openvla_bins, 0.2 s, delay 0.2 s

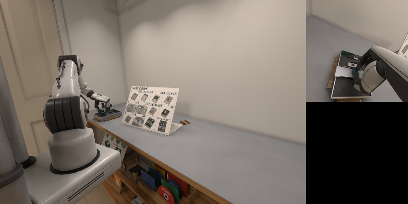R -408 86 1326, 10 93 35, 92 -22 33, 0, tips 24 50 155, 26 79 157, 9 63 92, -14 60 82, -31 59 74. Base. Camera 419, -7 -97 -23

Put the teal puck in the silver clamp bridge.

128 128 128 128 128 128 0 128 128 128 128 128 128 128 128 128 128 128 128 128 128 128 128 128 128
